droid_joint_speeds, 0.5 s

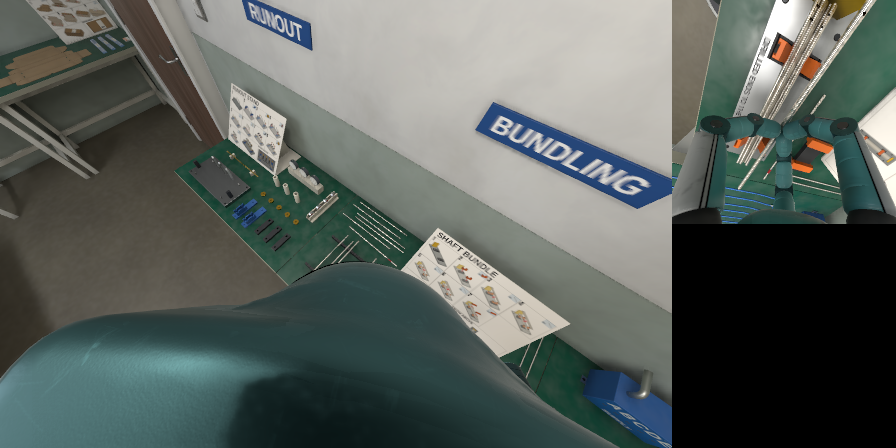R joints 83 16 69 -30 -106 -58, 77 -356 863, 6 -2 -100, 87 -48 7, 2, tips 0 -13 136, 7 4 137, -6 3 137. Torso joints 838. Base. Camera 92 15 1714, 46 13 -88, 27 -96 0

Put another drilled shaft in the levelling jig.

[0.01, 0.11, -0.35, -0.07, 0.18, 0.04, 1.00, 0.000, 0.000, 0.000, 0.000, 0.000, 0.000, 0.000, 0.000, 0.000, 0.000, 0.000, 0.000, 0.000]
